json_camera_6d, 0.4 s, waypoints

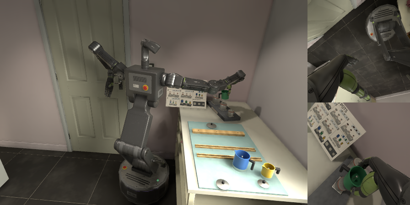R 653 -90 1629, -2 90 43, -31 -41 86, 59, tips 15 10 124, 24 85 125, 6 84 125, -10 43 56, -22 42 51. L -417 -103 1681, -4 67 -74, 16 -73 -67, 96, tips 15 12 123, 21 -106 124, 4 -106 125, -13 -107 122, -28 -104 102. Base. Camera 785, 2 -91 -42
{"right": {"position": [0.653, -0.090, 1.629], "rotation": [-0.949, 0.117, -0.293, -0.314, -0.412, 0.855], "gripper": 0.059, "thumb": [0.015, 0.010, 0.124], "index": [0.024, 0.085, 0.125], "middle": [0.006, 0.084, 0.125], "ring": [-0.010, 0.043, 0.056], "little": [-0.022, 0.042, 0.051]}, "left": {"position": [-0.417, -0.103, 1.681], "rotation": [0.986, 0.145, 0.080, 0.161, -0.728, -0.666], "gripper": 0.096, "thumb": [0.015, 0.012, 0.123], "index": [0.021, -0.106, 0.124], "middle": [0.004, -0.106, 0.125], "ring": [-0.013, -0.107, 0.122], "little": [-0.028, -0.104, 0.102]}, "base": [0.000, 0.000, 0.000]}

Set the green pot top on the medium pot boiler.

{"right": {"position": [0.646, -0.063, 1.632], "rotation": [-0.952, 0.109, -0.288, -0.307, -0.413, 0.858], "gripper": 0.045, "thumb": [0.016, 0.022, 0.123], "index": [0.023, 0.078, 0.125], "middle": [0.006, 0.078, 0.125], "ring": [-0.010, 0.043, 0.056], "little": [-0.022, 0.042, 0.051]}, "left": {"position": [-0.417, -0.103, 1.681], "rotation": [0.986, 0.149, 0.074, 0.160, -0.723, -0.672], "gripper": 0.096, "thumb": [0.015, 0.012, 0.123], "index": [0.021, -0.106, 0.124], "middle": [0.004, -0.106, 0.125], "ring": [-0.013, -0.107, 0.122], "little": [-0.028, -0.104, 0.102]}, "base": [0.000, 0.000, 0.000]}
